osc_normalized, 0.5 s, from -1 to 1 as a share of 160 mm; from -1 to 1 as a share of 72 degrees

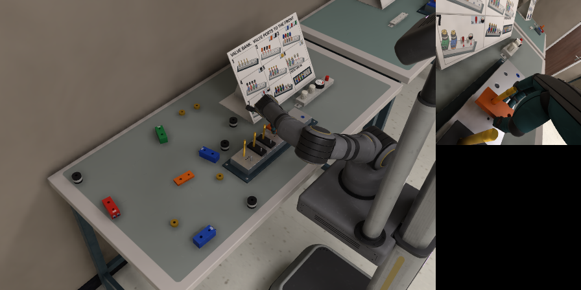R 419 -21 72, 3 -1 -100, -1 -100 1, 24, tips 12 21 104, 20 57 105, 5 58 104. Base. Camera -228 969 1173, 49 -50 -71, -72 -69 0

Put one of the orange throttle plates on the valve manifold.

[-0.002, -0.002, -0.101, 0.000, 0.000, 0.000, 0.78, 0.000, 0.000, 0.000, 0.000, 0.000, 0.000, 0.000, 0.000, 0.000, 0.000, 0.000, 0.000]
